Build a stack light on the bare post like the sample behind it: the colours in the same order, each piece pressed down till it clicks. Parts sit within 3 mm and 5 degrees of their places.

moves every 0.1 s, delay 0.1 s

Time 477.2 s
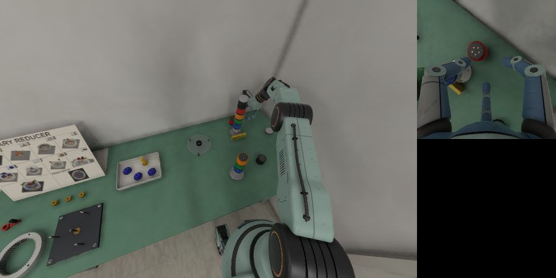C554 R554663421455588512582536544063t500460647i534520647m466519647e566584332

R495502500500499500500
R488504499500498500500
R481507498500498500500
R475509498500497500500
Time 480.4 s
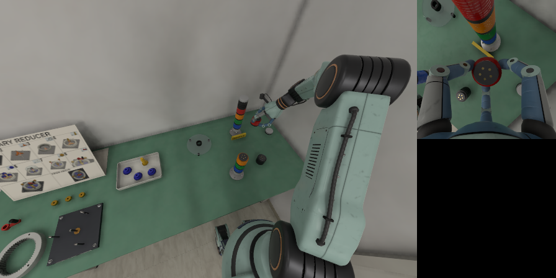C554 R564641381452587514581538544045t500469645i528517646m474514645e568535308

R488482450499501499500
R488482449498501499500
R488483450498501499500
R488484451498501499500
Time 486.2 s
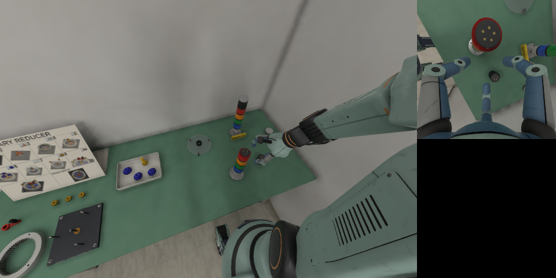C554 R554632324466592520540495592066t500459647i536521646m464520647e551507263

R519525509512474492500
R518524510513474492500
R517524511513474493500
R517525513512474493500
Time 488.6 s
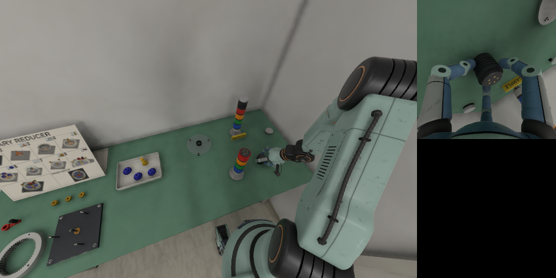C554 R574678343464588531434453558049t500469647i529517647m471517647e580539307

Rt500515493i478487489m523486488
Rt500523490i469482483m531481482
R500501500t500522491i470483484m530482483
Rt500521491
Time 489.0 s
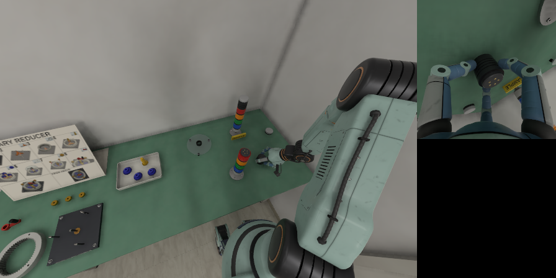C554 R574678343465588531434453558046t500471645i528516646m473516646e580540307

R500500500m529483484
R500494500
R499485500
R497470499501498501500
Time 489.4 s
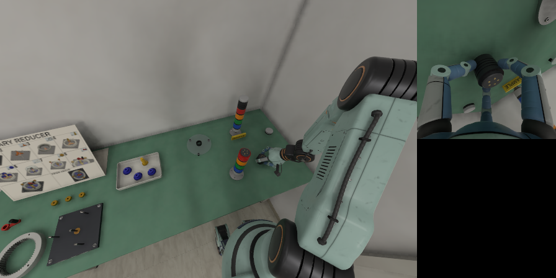C554 R574676343465588531434453558046t500471645i528515646m473516646e579537305

R494458496501496502500
R490451494502495503500i470485484
R486450493503495504500
R484450493502495503500
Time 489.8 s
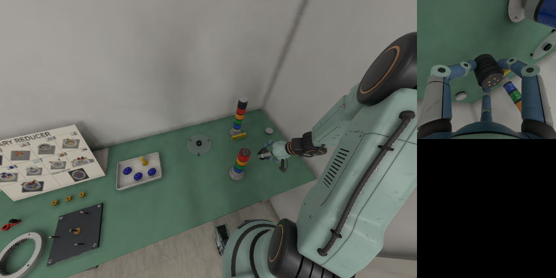C554 R569656341459586532432448552045t500471645i528515645m472515646e572523293

R483449492501495502500
R482449492500494501500
R481449491500494500500
R479451490500494500500
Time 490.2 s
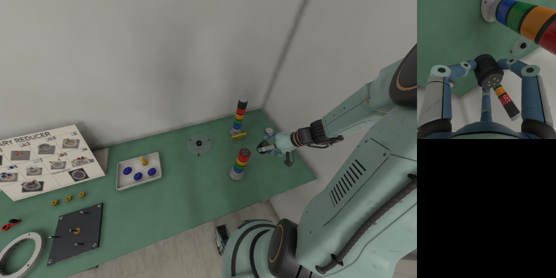C554 R562634337457585530429447546045t500471645i527515645m472515646e560511275

R476452489499494500500
R471456487498495498500i471486485m530484484
R466461485497495496500
R462470482497495495500
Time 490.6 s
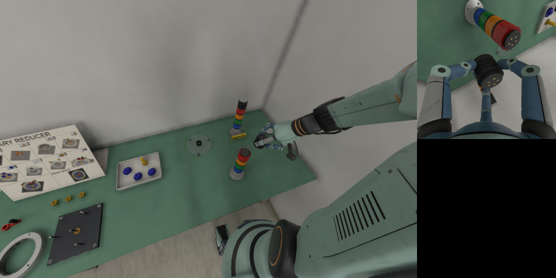C554 R550615331458587525423451542045t500471645i527515645m472515646e548505256

R462480482497495496500
R472489487498496498500
R483496493
R491499496
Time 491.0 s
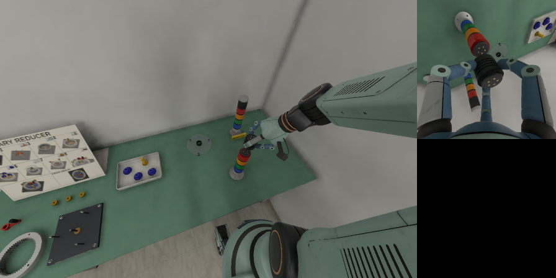C554 R538610325461590520419456539045t500471645i527515645m472515646e544504244

R495500498500499501500
hold
Ri470487485m531485484
hold
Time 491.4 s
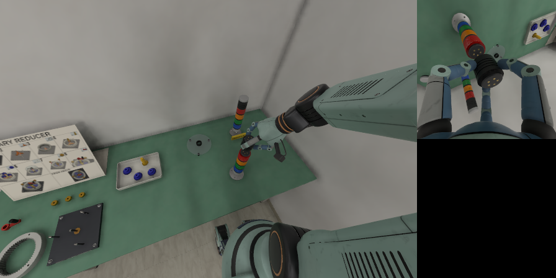C554 R536610325460590520419455539045t500471645i527515645m472515646e544504243

hold
R500505499499500499500
R501512498499500498500
R501519498499500497500
R501522498499500497500
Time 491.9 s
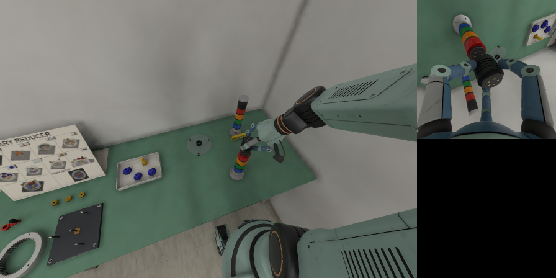C554 R537613324462590519418457539045t500471645i527515645m472515646e545504246

R500519498499500498500
R500513500
R500511500
R500511499
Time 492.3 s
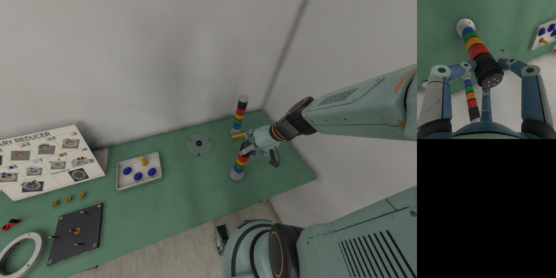C554 R537621324464592518417460539045t500472645i527516645m473516646e546504251

R500513499t500519493
R499513500
R499512500t500518492i472482486m529481485
hold
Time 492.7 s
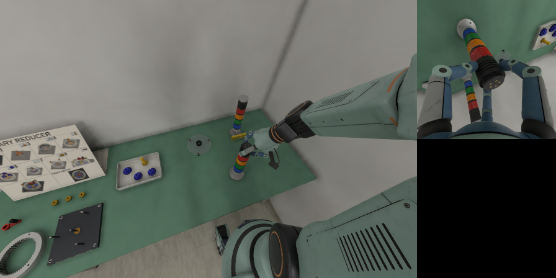C554 R537622324464591519418459539045t500475644i527519644m472519645e546504252

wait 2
R498510500
R499509500t500512495i479485491m523484490
R499504500t500504499i492494498m509494498
R498499500t500499500i501500500m499500500
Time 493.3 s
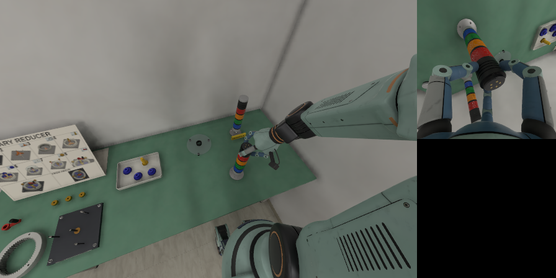C554 R537622323463591519418459539045t500475643i527519645m472519645e546504252

R498498500t500497500i502501500m498501500
Rt500496500i503503500m497503500
Rt500489501i507503501m494503500
Rt500486502i506501501m494502500
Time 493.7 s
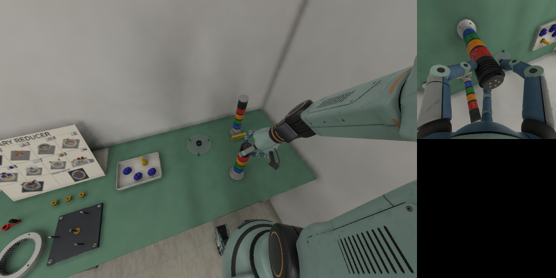C554 R537622323464592518417460539053t500470644i530521645m469521646e546504251

Rt500490502m497500501
R501498500i502499501m499499501
R501492500
R500484500
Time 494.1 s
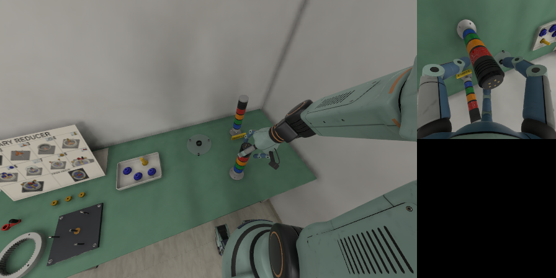C554 R537621323464592518417460540067t500458646i535521646m464522647e546504250

R499472500
R500464501
R504469504500501501500
R510482510501502503500
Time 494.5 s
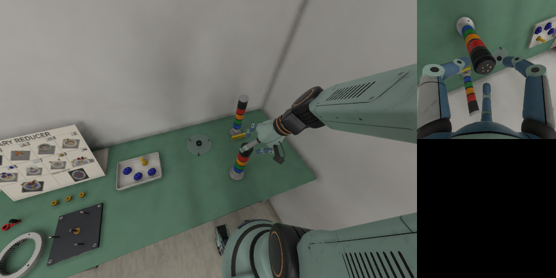C554 R537608324464592518417460539067t500458646i536521647m464521647e544504241

R518498521503503506500
R525513530504503508500
R529523534505504509500
R530528535505505507500
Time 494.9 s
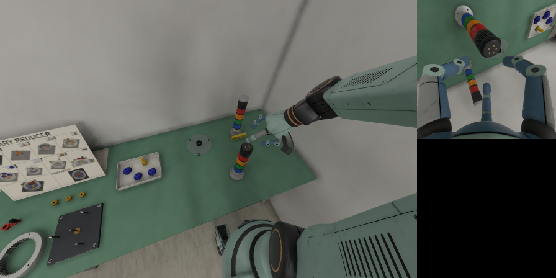C554 R546609334456587524424450541067t500458646i536521647m464521647e548505256

R530531535503505504500
R529531535501505501500
R529531535501505499500
R529531535501505499500
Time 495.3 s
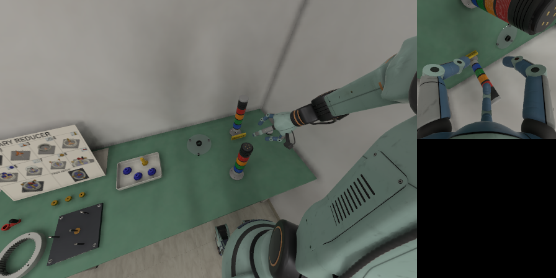C554 R558622349453583529429445544067t500458646i536521647m464521647e558512277

R529531535500506500500
R529531535500506500500
R529531535501505499500
R529531535501505499500
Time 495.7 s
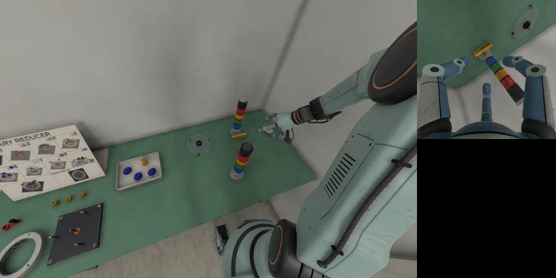C554 R571635364455583532433445550067t500458646i536521647m464521647e569523293

R529531536499505499500
R528530535497505498500
R525527532491505491500
R521524530485504484500
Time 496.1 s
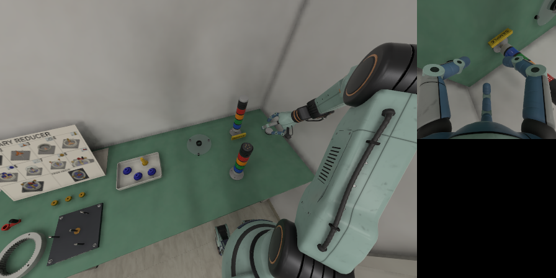C554 R583648379460586531435449556067t500458646i536521647m464521647e576537306

R519523531483504480500
R521524533484504479500
R523525533486504481500
R522524531489505485500
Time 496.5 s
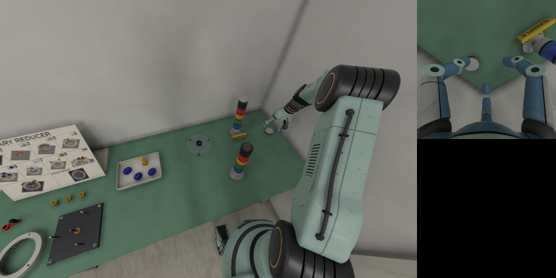C554 R594659392486598510429483568067t500458646i536521647m464521647e574554319

R516518523493504490500
R509511514496502493500
R504505507
hold
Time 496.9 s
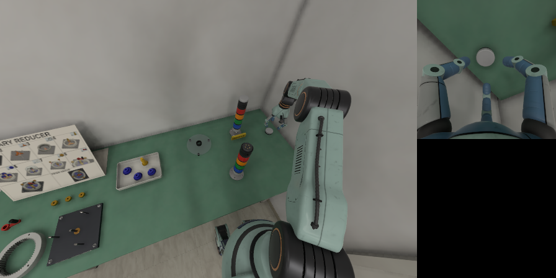C554 R600665400499600500431499572067t500458646i536521647m464521647e574567325

R501501501500500499500
hold
hold
hold
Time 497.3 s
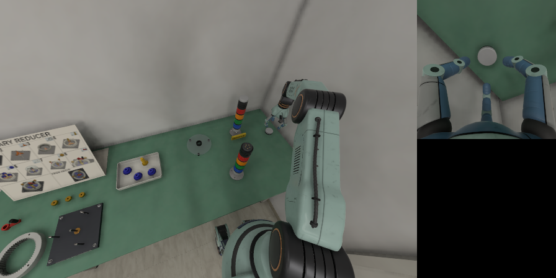C554 R601666400500600500431500572067t500458646i536521647m464521647e574568326

R499507500
R499515499
R499526498
R499532498t500505500i495497500m505497500
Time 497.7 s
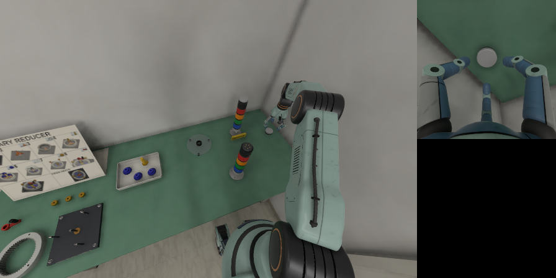C554 R600670400500600500431500572067t500458646i536521647m464521647e575571327

R499530498t500511500i490494500m510494500
R499520500t500511500i490494500m510494500
R500511500t500511500i491495500m509494500
Rt500505498i492495497m508495497
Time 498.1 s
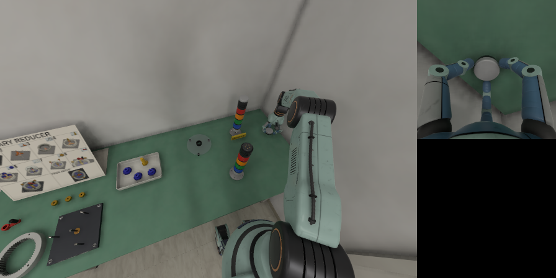C554 R600681399500600500431500572047t500468646i527516647m473516647e575576328

R500501500t500514495i481489491m519488491
Rt500523490i470483483m530482483
Rt500524489i470483482m531482482
Ri470483483
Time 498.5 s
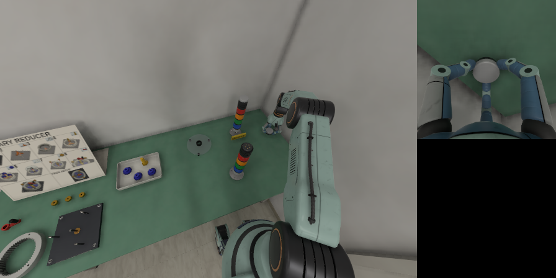C554 R600682399500600500431500572043t500470646i525514646m474515646e575576328

R500499500
R500492500
R499483499
R492471494
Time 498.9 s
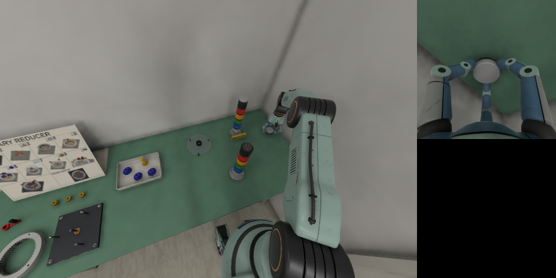C554 R600678399500600500431500572043t500471645i525515646m474515646e575574327

R484462489
R474460483500499500500
R467463477
R464465474
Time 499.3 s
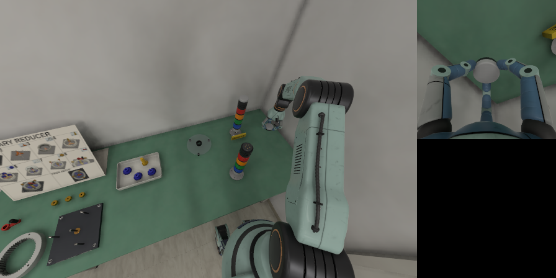C554 R590662392500600501430500572043t500471645i525515646m474515646e568554321

R463466473
R464467472499499501500
R465467470
R466467468
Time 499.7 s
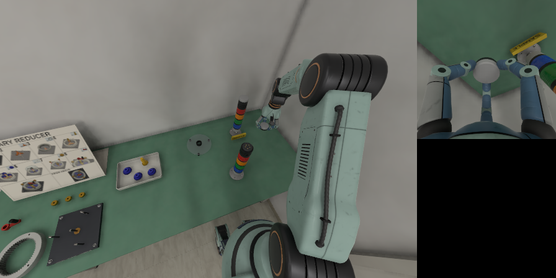C554 R574647380500600501429499571043t500471645i525514646m474515646e559535310

R468467468
R469467467499499500500
R470467466
R471466465
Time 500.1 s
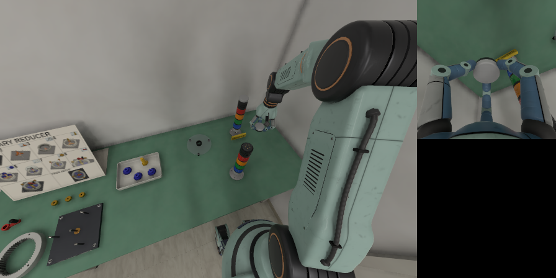C554 R560633365500600501429499570043t500471645i525514646m474515646e551520294

R472466464
R473467464499499501500
R474467463
R475466462
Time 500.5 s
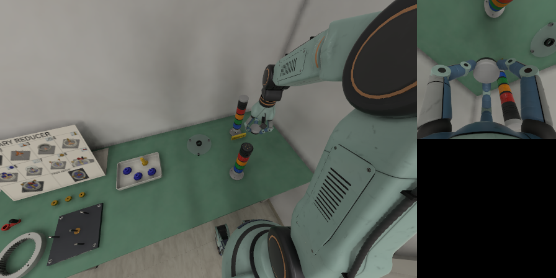C554 R549618349500600501428499570043t500471645i525514646m474515646e547510275

R476466462
R478468463499499500500
R480471465
R486479475
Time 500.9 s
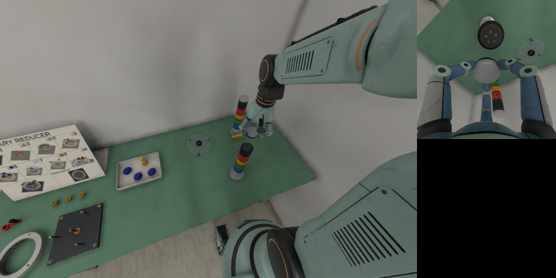C554 R539605333500600502428499569043t500471645i525514646m474515646e546505254

R492488486t500523490i470484484
R496494494
R498497497
hold
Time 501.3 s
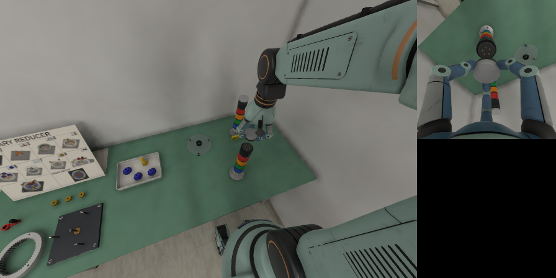C554 R537601329500600501428500569043t500471645i525514646m474515646e547504249

R499499499
hold
hold
hold
R500505497
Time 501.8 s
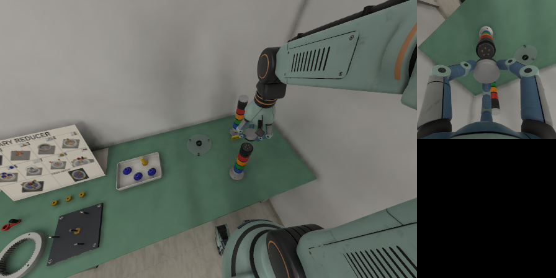C554 R536601329500600500428500569043t500471645i525514646m474515646e547504249

R499512493
R498520489
R497525488
R498522492
